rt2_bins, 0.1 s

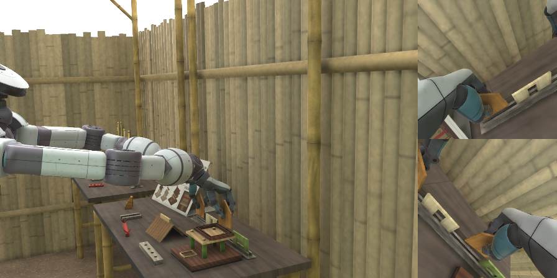R 954 58 120, 15 -32 -94, 95 31 4, 0, tips 21 47 153, 34 67 155, 9 68 154. L 901 327 88, 5 0 -100, -98 -20 -5, 0, tips 21 -47 152, 34 -68 154, 9 -67 154. Base. Camera 535 -1655 672, 20 97 -13, 98 -21 -3

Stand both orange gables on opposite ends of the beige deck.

0 126 121 136 127 128 141 255 128 128 128 128 128 128 128 128 128 127 120 138 129 128 117 255 128 128 128 128 128 128 128 128 128 128 128 128
